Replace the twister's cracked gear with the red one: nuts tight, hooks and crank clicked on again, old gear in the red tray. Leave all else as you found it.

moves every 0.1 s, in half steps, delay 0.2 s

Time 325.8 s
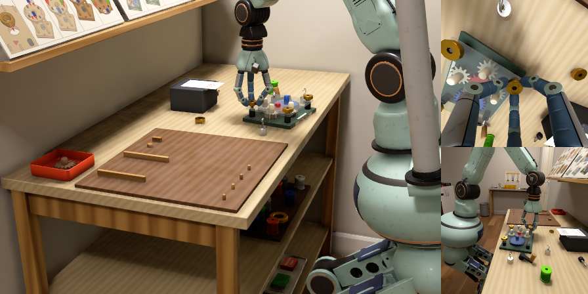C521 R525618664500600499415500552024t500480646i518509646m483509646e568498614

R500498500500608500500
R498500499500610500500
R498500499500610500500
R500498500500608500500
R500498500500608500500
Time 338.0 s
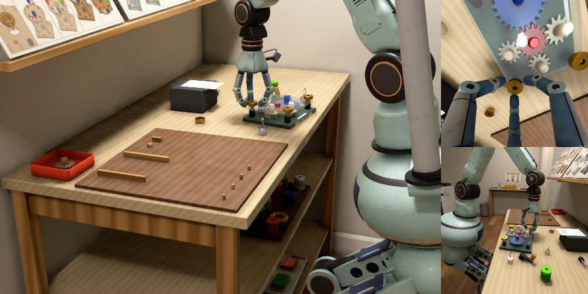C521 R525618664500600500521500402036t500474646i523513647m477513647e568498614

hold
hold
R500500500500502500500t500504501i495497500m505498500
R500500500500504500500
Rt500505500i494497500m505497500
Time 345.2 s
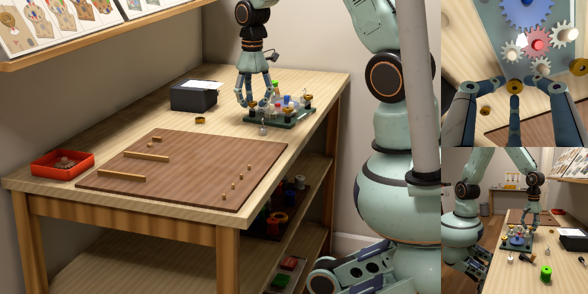C521 R525618664500600500529500404037t500474647i523513647m477513646e568498614

hold
Rt500505500i495497500m504498500
R500500500500502500500
Rt500505500
R500500500500502500500t500505500i495497500m504498500
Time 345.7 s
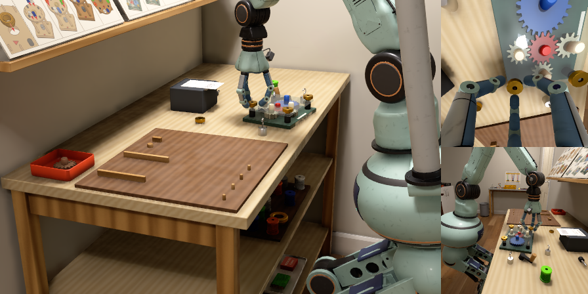C521 R525618664500600500539500408036t500475647i522513647m478513646e568498614

R500500500500506500500t500501500i499500499m503498500
R500500500500514500500i500500499m504497500
R500502500500528500500t500505498i493496497m504497498
R500502500500562500500t500509496i488493495m508495495
R500500500501594498500t500509496m508494495
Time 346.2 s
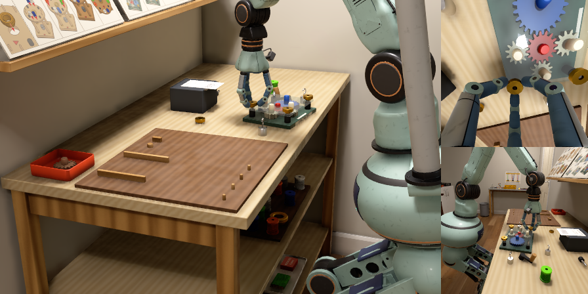C521 R525618664500600500533500406028t500479647i520511647m482511647e568498614

R500500500501610498500t500509496i488494495m508494496
R500500500500614500500t500510496i487493494m510493495
R500500500500614500500t500511495i485493493m511492494
R500500500500614500500m512492494
R498500499502612501500t500511495
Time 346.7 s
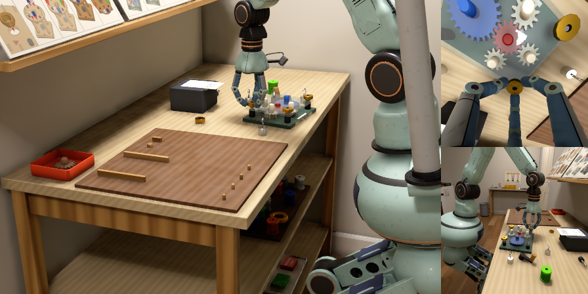C521 R525618664500600500452500412025t500480646i518510646m483511646e567499614

R498500499502612501500m511492494
R500500500500612500500
R500500500500612500500
R498500499500612500500
R498500499500612500500
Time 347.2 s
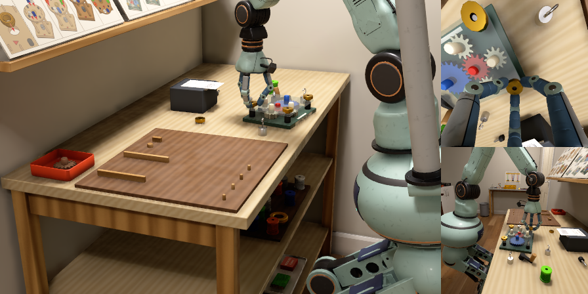C521 R525618664500600500400500502024t500480646i518510646m483511646e567499614

R500500500500614500500
R500500500502614501500
R500500500502612501500
R499500502500610500500
R499500502500614500500
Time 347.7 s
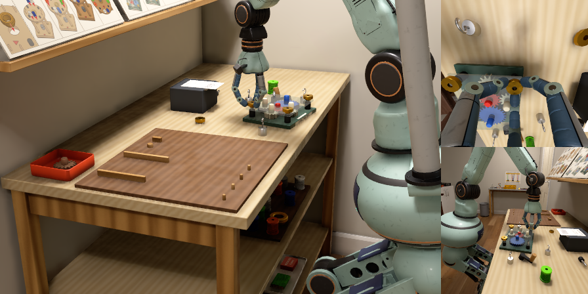C521 R525618664500600500454500589024t500480646i518510646m483511646e567498614

R500500500500614500500
R500500500500612500500
R500500500500614500500
R500500500502612501500m511491494
R500500500503612499500
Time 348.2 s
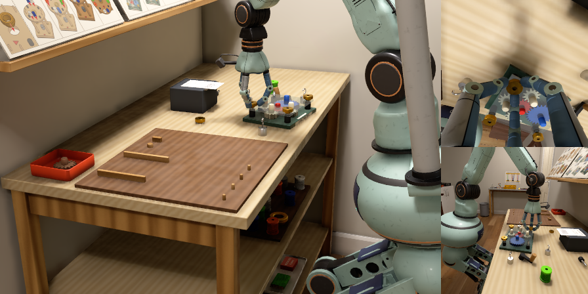C521 R525619664500600500557500582024t500480646i518510646m483511646e567499615

R500500500501612498500
R500500500500614500500
R500500500500614500500
R500500500500606500500
R500500500500564500500
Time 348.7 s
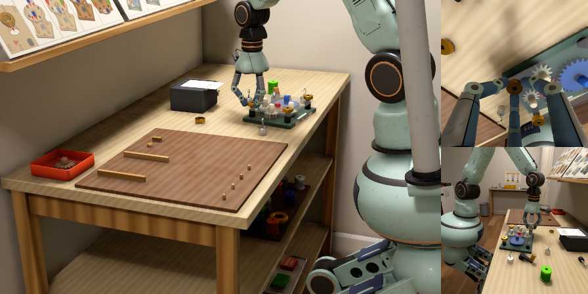C521 R525619664500600500600500490024t500480646i518510646m482510646e567499614

R500500500500522500500
Rt500510496i488494495m509492495
Rt500508497i490495496m507494496
Rt500506497i493496497m506495497
Rt500502499i497499499m502498499
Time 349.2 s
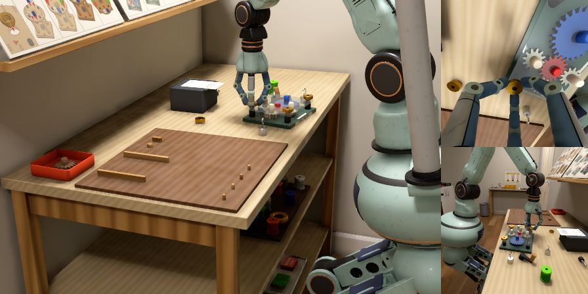C521 R525619664500600500582500443025t500480646i518510646m482510646e567499614

R500500500500496500500t500499500i501500500m499500500
R500500500500486500500t500497500i502502500m498501500
R500500500500470500500t500496500i503502500m497502500
R500500500500436500500
R500500500500404500500t500498500i502501500
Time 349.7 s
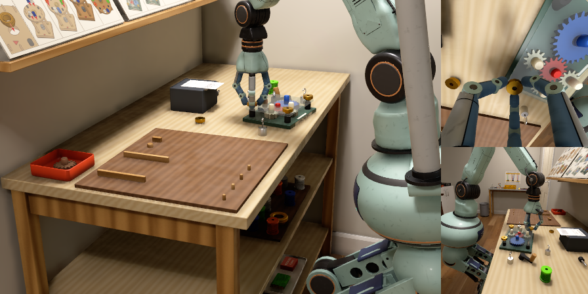C521 R525619664500600500586500450030t500477646i520511647m480511646e567499614

R500500500500390500500t500499500i502501500
R500500500500390500500t500499500m499501500
R500500500500388500500
R500500500498386499500
R500500500498388499500
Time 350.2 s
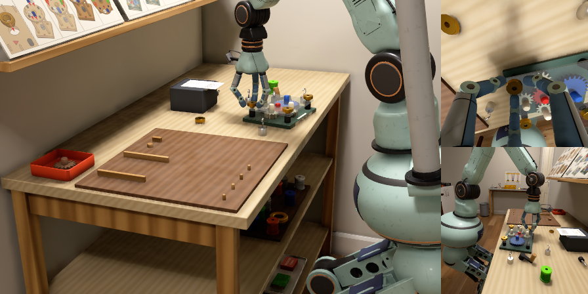C521 R525619664500600500592500540036t500474646i523513647m478513646e567499614

R500500500499386502500
R500500500499388502500
R500500500500386500500
R499500502500390500500
R500500500500388500500
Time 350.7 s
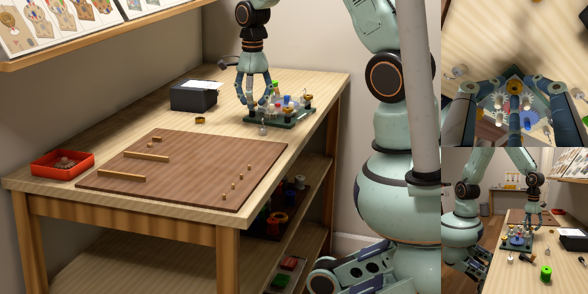C521 R525619664500600500508500600036t500474646i523513647m478513646e567498614

R500500500500386500500
R500500500500388500500
R500500500498388499500
R500500500499388497500
R500500500500386500500
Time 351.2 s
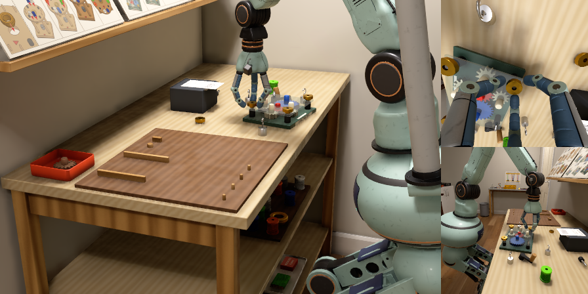C521 R525619664499600500417500555036t500474646i523513647m478513646e568498614

R500500500500386500500
R500500500500388500500
R498500499500390500500
R500500500500388500500
R500500500500388500500
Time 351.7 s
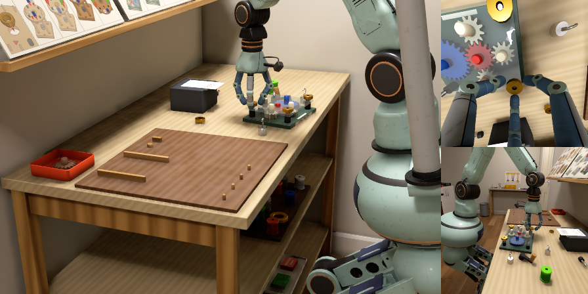C521 R525619664500600500412500452036t500474646i523513647m478513646e567499614

R500500500500386500500
R500500500500386500500
R500500500500386500500
R500500500500396500500
R500500500500434500500
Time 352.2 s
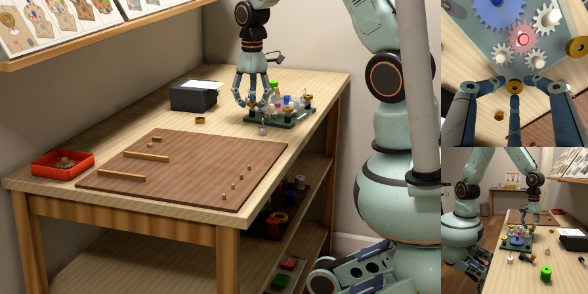C521 R525619664500600500500500400036t500474646i523513647m478513646e567499614

R500500500500478500500
hold
hold
R500500500500502500500t500505500i495497500m503498501
R500500500500504500500
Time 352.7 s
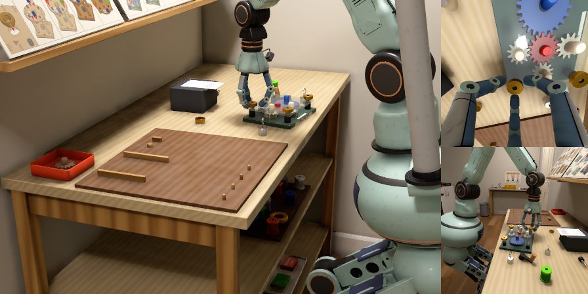C521 R525619664500600500539500408036t500474646i523513647m478513646e567499614

Rt500505500i495497500m504498500
R500500500500504500500t500505500i495497500m505497500
R500500500500512500500t500500501i499500500m505497500
R500500500500528500500t500501500i498499499m501499500
R500500500500562500500t500505497i492496496m506496496
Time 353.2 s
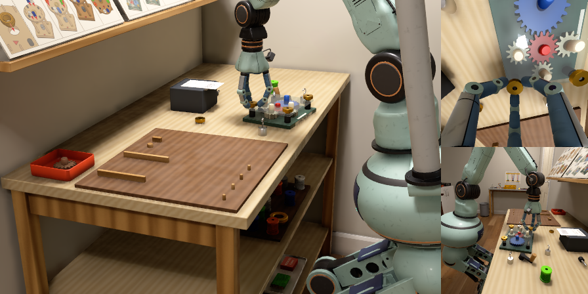C521 R525618664500600500536500407027t500479647i519511648m482511647e567499614

R500502500500594500500t500510495i487493493m510493494
R500500500500610500500i486493494m511492494
R500498500500612500500t500510496i485493493m511492494
R500500500500612500500t500512495i484492493m513491493
R500500500500612500500i484492492
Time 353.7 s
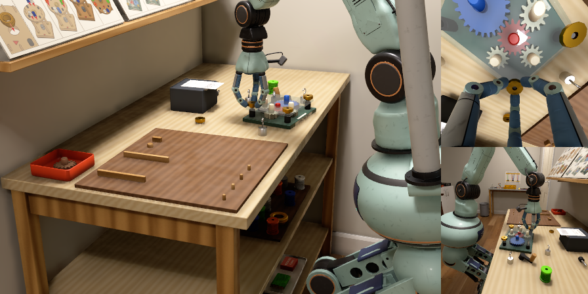C521 R525619664500600500462500407024t500480646i518509647m483511646e567499614

R500498500500612500500
R500498500500612500500
R500498500500612500500
R498498499500612500500
R498498499500610500500
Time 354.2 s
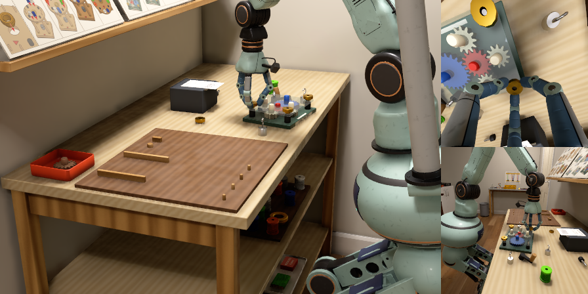C521 R525619664500600500401500489024t500480646i517509646m483510646e567499614

R500498500500610500500
R500498500500612500500
R500498500500614500500
R500498500500614500500
R500498500500612500500
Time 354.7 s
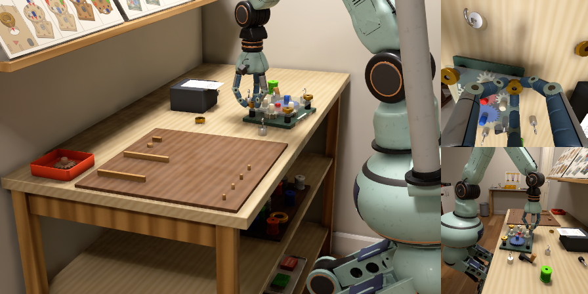C521 R525619664500600500442500581024t500480646i517509646m483510646e567499614

R500498500501612498500
R500498500501614498500t500509496i489495495m509492495
R498498499502610501500i488496495
R499498502502612501500t500510496i486497495m509489495
R500498500500614500500t500511495i484498493m509486493
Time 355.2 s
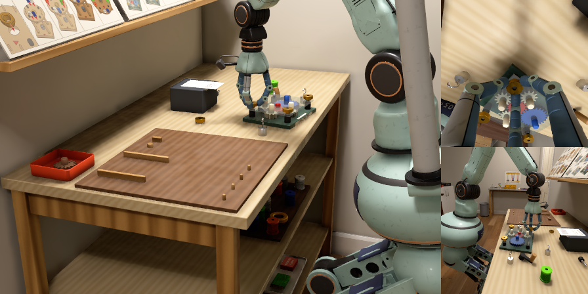C521 R525619664500600500543500590024t500480646i519507647m484512646e567499615

R501498498500614500500t500512495i482501493m510481492
R501500498500612500500i481502493
R501500498500606500500i482504494m509480492
R501500498501564498500i481505494m508478492
R501500498501522498500i481507494m507477491
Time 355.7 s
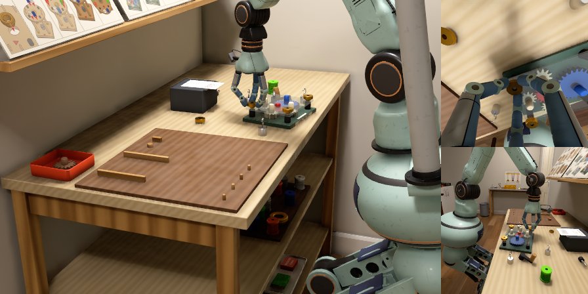C521 R525619664500600500600500506023t500481646i518503646m486516646e567499615

hold
hold
Rt500508497i485501495m511490494
Rt500503499i495501499m503495499
Rt500499500i501501500m499500500
R503498499500500500500t500497500i502503500m497501500
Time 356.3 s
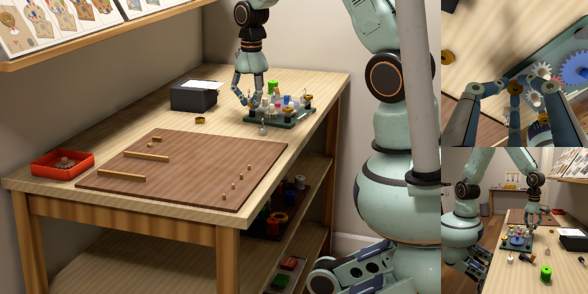C521 R525619664500600500599500488024t500482646i519502646m482512647e567499615

R501484498500498500500t500495500i504504500m495502500
R496470498500490500500t500492500i506508500m494503500
R483468498500462500500i504509500m496501500
R465476497500432500500t500497500i501507501
R454490498500412500500m500499500
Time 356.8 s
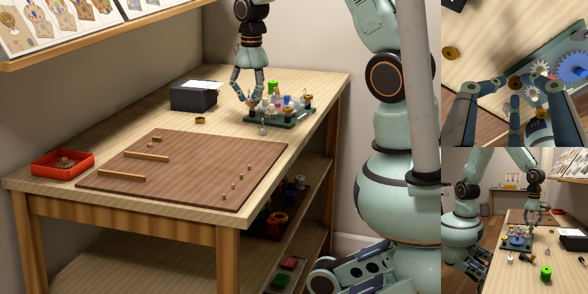C521 R524614664500600500600500495037t500474646i525508646m476514647e569497613

R450500496498404499500i499502500
R447506494498400499500
R448510495499400502500
R448512495499398502500
R448514495500400500500
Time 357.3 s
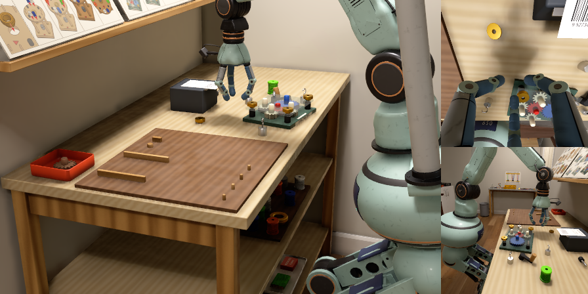C521 R511613663501600500568499573040t500472647i524514646m476514647e564500614

R448516495500400500500
R451516494499400502500
R453516495499400502500
R451516494500404500500
R454516496500424500500
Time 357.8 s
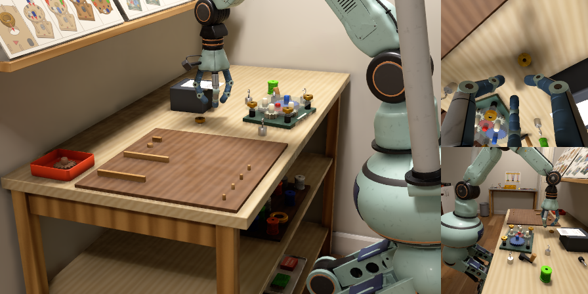C521 R497617661500600500478500597040t500472646i524514646m476514647e556507617

R463514496499446502500
R480508498499474502500
R494502499500492500500
hold
R500500500
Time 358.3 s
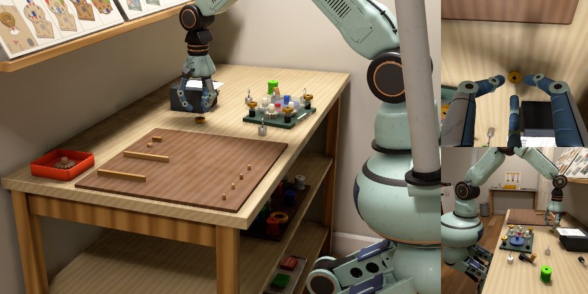C521 R488620661500600500432500573040t500472646i524514646m476514647e549513618

R500504500
R500520500
R500538500
R500542500
R500534500
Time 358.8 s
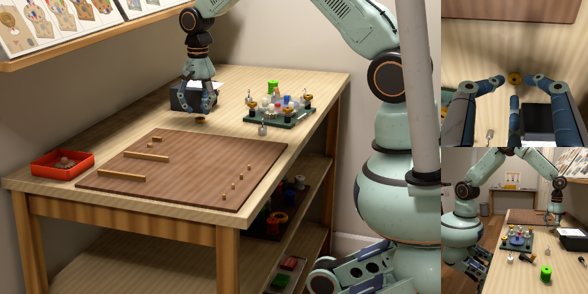C521 R488623661500600500432500573040t500472646i524514646m476514647e548513619

R501520498
hold
R500500500
hold
Rt500505500i496498500m505497500
hold
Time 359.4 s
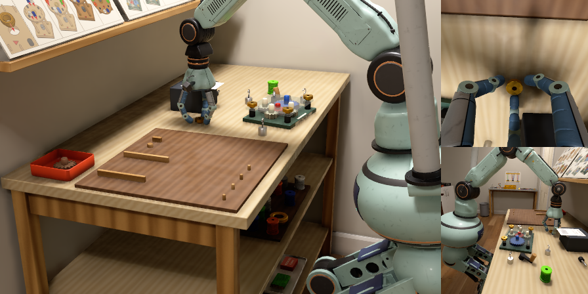C521 R488629660500600500432500573040t500472646i524514646m476514647e546516620

Rt500505500i496498500m505497499
Rt500505500i496498500m505497499
Rt500505500i496498500m505497500
Rt500499500i496498500m502499500
Rt500502499i498499499m502499499
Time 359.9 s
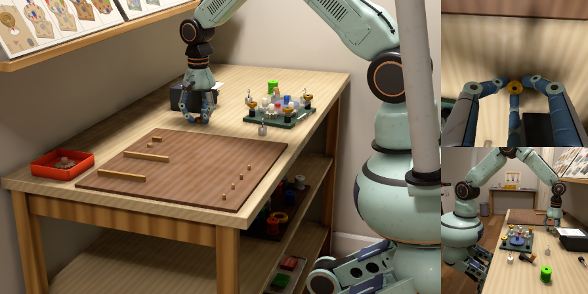C521 R488629661500600500432500573027t500479647i519511646m481510647e546516620

Rt500507497i493496497m508496496
Rt500511495i489493494m512493493
Rt500508497i491495496m510494495
R500496500
R502480501500496500500
R506462506500488500500m509495496
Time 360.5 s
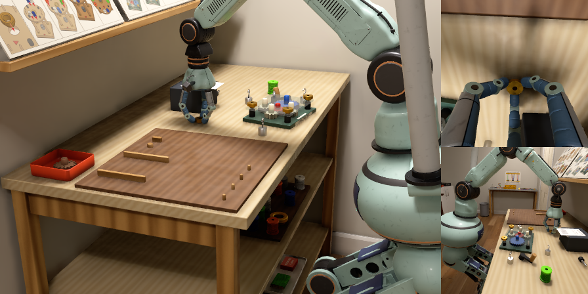C521 R488629661500600500432500573024t500480646i518511646m483510646e546516620

R525454518500460500500
R546452529500432500500
R558460536500418500500t500508497i491494496m509494496
R562468540498412499500t500509497i489493495m511493495
R565476544498408499500t500510496i488492494m512492494
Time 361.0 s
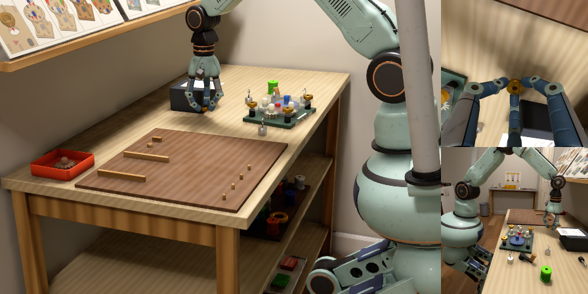C521 R493619664500600500413500550025t500480646i518511646m483510646e552511619

R566482542500410500500t500511495i487492493m513492493
R569486542501410498500
R568486543501410498500
R567490545501410498500
R567492545501410498500
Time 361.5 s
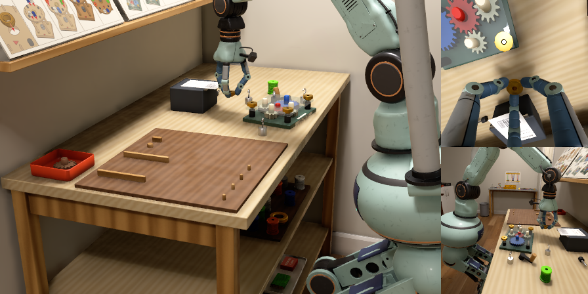C521 R512613675499600500406499467024t500480646i517510646m483509646e561505621

R566494542500412500500
R568496543500410500500
R568500543501412498500
R565504540501416498500
R553508533500440500500
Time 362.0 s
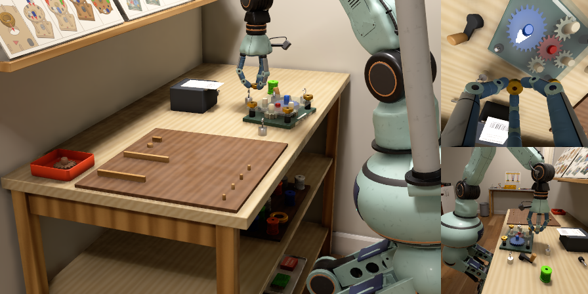C521 R530611687499600500463499407024t500480646i517510646m483509646e568503624

R537512524500468500500
R522508514501486498500
Rt500509496i490493495m511494495
R500500500t500507497i492495496m509495496
hold
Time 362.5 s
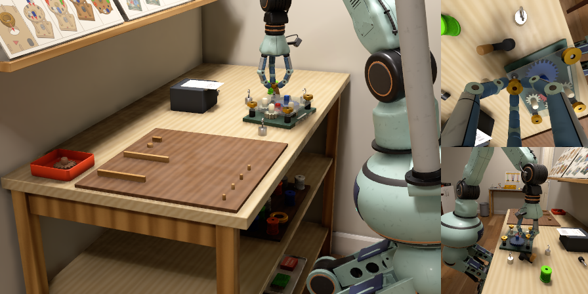C521 R543613695500600499509499400024t500480646i517510646m483509646e572503629

R500502500
R500510500
R500520500
R500520500
R500516500
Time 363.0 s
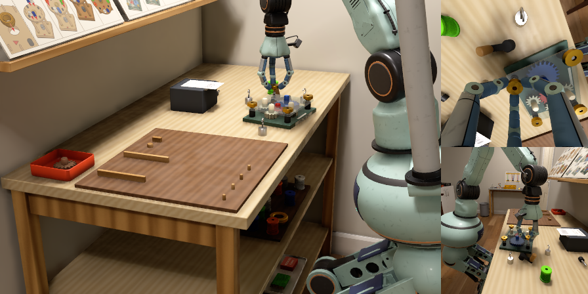C521 R543615695500600500509500400024t500480646i518511646m483510646e572504629

R498508499
hold
hold
R500502500500534500500i492494496
R500502500502568501500
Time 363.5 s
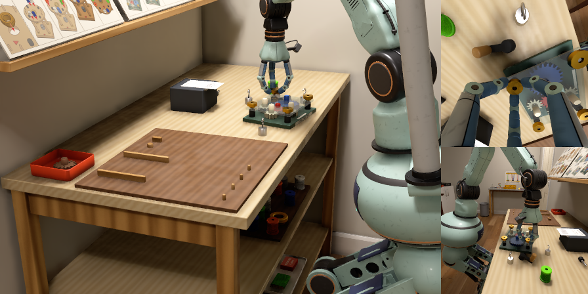C521 R543618695500600500509500400024t500480646i518510646m483510646e571505630

R500500500500590500500
R500500500500604500500t500509496i490495495m509493495
R500502500500608500500t500510496i488494495m511492495
R500500500500608500500t500511496i487494494m512491494
R500500500500610500500t500511495
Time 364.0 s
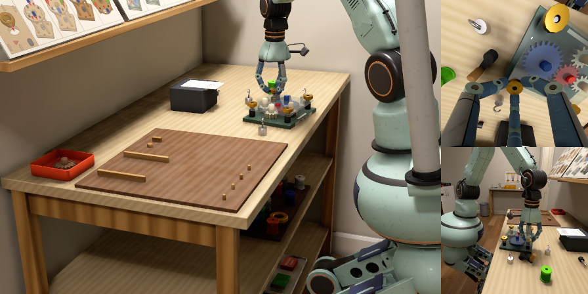C521 R543618695500600500439500421024t500480646i518510646m483510646e571505630

R500500500500610500500
R498500499500608500500
R498500499500608500500
R500500500500608500500
R500500500500610500500
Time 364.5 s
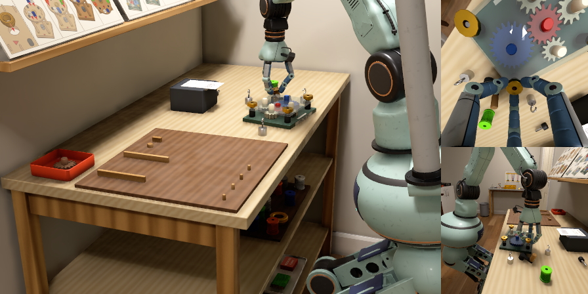C521 R543618695500600500401500513024t500480646i518510646m483509646e571505630

R498500499502608501500
R498500499502610501500
R500500500500610500500
R500500500500608500500
R498500499502608501500
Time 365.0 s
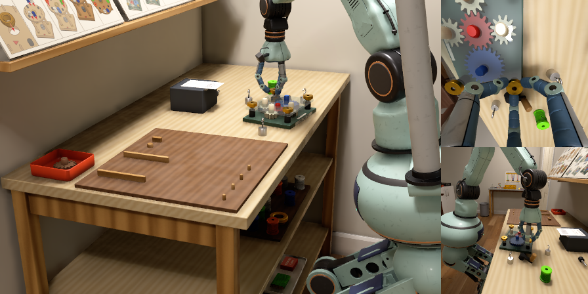C521 R543618695500600500462500592024t500480646i517510646m482509646e571505630

R498500499502606501500
R500500500499606502500
R499500502499610502500
R499500502500610500500
R500500500500610500500
